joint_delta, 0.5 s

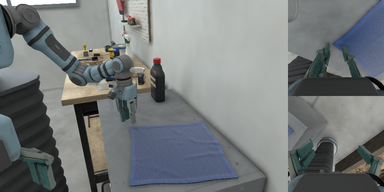R joints 70 0 45 0 -115 0, 553 -212 1126, 0 0 -100, 0 -100 0, 120. L joints 17 28 97 30 -109 82, 385 343 955, 6 -2 -100, 98 -20 6, 36. Torso joints 488. Camera 835 -284 1391, -47 79 -41, 87 49 -5

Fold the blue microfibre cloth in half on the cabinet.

R500500500501500500500 L483484477478538491500
